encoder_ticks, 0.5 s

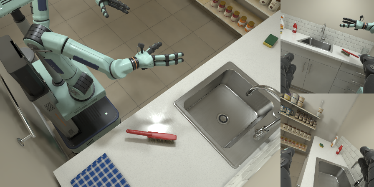R joints 65 -33 11 129 86 52 -65, 462 -508 396, 98 -17 -11, -11 -91 41, 152, tips 0 -92 177, 15 90 178, -15 90 178. L joints 0 16 -5 120 49 85 -49, 509 27 235, 10 -99 -10, -93 -13 35, 152, tips 0 92 177, 15 -91 178, -15 -91 178. Torso joints 438. Camera -71 -977 1253, 29 38 -88, 79 -61 -1
2783,1675,2174,3519,3026,2641,1306,152,0,-92,177,15,90,178,-15,90,178,2043,2233,1990,3413,2610,3013,1490,152,0,92,177,15,-91,178,-15,-91,178,438

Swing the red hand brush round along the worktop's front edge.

2811,1628,2078,3559,2894,2654,1428,127,0,-75,176,15,72,178,-15,72,178,2043,2233,1990,3413,2610,3013,1490,152,0,92,177,15,-91,178,-15,-91,178,438
